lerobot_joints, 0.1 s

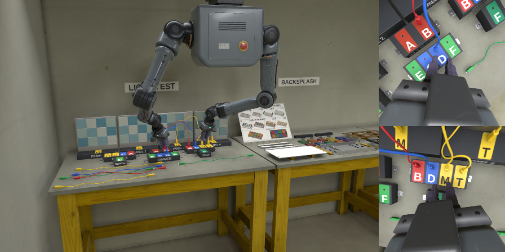R joints 4 11 -47 83 5 -55 27, 425 -25 106, 41 13 -90, 30 -95 0, 22. L joints -21 28 -6 95 -40 -29 10, 340 254 105, 36 -36 -86, -72 -70 -1, 22. Torso joints 752. Base. Camera -1344 529 595, 95 -24 -21, -25 -97 -2
{"right_j1.pos": 4.1, "right_j2.pos": 10.9, "right_j3.pos": -47.0, "right_j4.pos": 82.7, "right_j5.pos": 4.7, "right_j6.pos": -55.3, "right_j7.pos": 27.1, "right_grip.pos": 23, "left_j1.pos": -20.5, "left_j2.pos": 28.4, "left_j3.pos": -6.1, "left_j4.pos": 94.8, "left_j5.pos": -40.2, "left_j6.pos": -28.8, "left_j7.pos": 9.8, "left_grip.pos": 23, "t1.pos": 752.1, "forward.pos": 0.0, "left.pos": 0.0, "turn_left.pos": 0.0}

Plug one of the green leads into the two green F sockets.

{"right_j1.pos": 1.7, "right_j2.pos": 10.0, "right_j3.pos": -34.6, "right_j4.pos": 85.3, "right_j5.pos": -15.8, "right_j6.pos": -63.8, "right_j7.pos": 24.3, "right_grip.pos": 23, "left_j1.pos": -16.9, "left_j2.pos": 29.7, "left_j3.pos": -9.9, "left_j4.pos": 97.4, "left_j5.pos": -46.2, "left_j6.pos": -40.6, "left_j7.pos": 13.7, "left_grip.pos": 23, "t1.pos": 752.1, "forward.pos": 0.0, "left.pos": 0.0, "turn_left.pos": 0.0}
